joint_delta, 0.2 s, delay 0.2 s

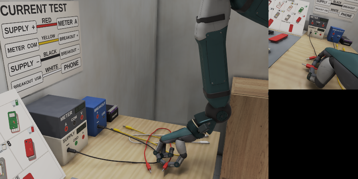R joints -23 54 138 -56 43, 430 196 835, 7 47 -88, 99 -17 -1, 1, tips 18 34 106, 19 56 108, 7 45 63. Torso joints 714. Base. Camera 256 855 1330, 37 -87 -33, -92 -39 0

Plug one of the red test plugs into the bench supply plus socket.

R528393473683680499t502518489i504483488m500500500
